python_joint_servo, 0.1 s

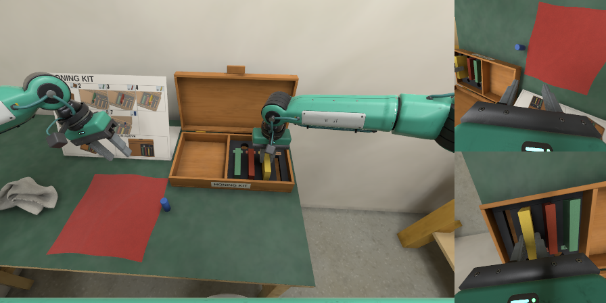R joints 87 32 -104 96 -94 75 -112, 591 -132 875, 0 0 -100, 5 100 0, 20. L joints 83 68 -84 112 -77 77 -141, 516 303 988, -2 -35 -94, 4 94 -35, 52. Torso joints 644. Base. Head 0 48. Camera 134 1 1433, 66 0 -75, 0 -100 0
right.servo_j([1.523, 0.565, -1.813, 1.683, -1.645, 1.307, -1.955])
right.gripper.move(0.020)
left.servo_j([1.448, 1.196, -1.473, 1.957, -1.344, 1.344, -2.458])
left.gripper.move(0.052)
torso.move(0.644)
base.move(0.000, 0.000, 0.000)
head.move(0.000, 0.846)

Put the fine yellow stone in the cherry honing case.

right.servo_j([1.516, 0.561, -1.815, 1.678, -1.651, 1.302, -1.947])
right.gripper.move(0.009)
